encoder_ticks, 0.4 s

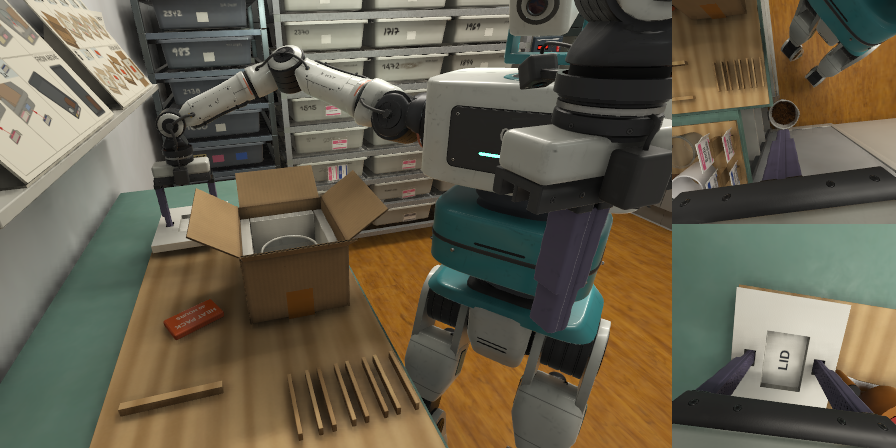R joints 19 108 -52 68 -61 68 -90, 248 -730 44, 0 0 -100, -79 61 0, 106. L joints 135 28 -112 100 -52 86 -63, 407 111 255, 0 0 -100, -81 58 0, 0. Torso joints 352. Base. Camera 737 132 488, -70 -55 -45, -61 79 -3
2260,3272,1460,2824,1357,2826,1019,106,3582,2369,773,3184,1462,3029,1330,0,352,0,0,2048

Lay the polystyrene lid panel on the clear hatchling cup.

2260,3272,1460,2824,1358,2826,1019,91,3582,2369,773,3184,1462,3029,1330,0,352,0,0,2048
